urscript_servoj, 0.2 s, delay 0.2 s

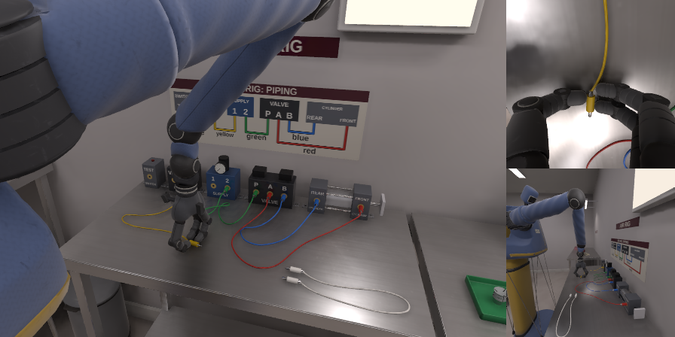R joints 105 23 -143 118 -42 -8 -172, 598 -151 0, 0 1 -100, 97 -23 0, 12, tips 0 -17 157, 15 17 158, -15 17 158. Torso joints 869. Base. Camera -143 -530 636, 88 23 -43, 25 -97 1
servoj([1.8258, 0.4064, -2.4938, 2.0654, -0.7272, -0.1381, -2.9979])
rq_move(235)
set_thumb([0.000, -0.017, 0.157])
set_index([0.015, 0.017, 0.158])
set_middle([-0.015, 0.017, 0.158])
set_torso([0.869])
set_base([0.000, 0.000, 0.0000])

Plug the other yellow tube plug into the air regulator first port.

servoj([1.8233, 0.4063, -2.4942, 2.0630, -0.7259, -0.1363, -2.9999])
rq_move(255)
set_thumb([0.000, -0.013, 0.156])
set_index([0.015, 0.012, 0.157])
set_middle([-0.015, 0.013, 0.157])
set_base([0.000, 0.000, 0.0001])
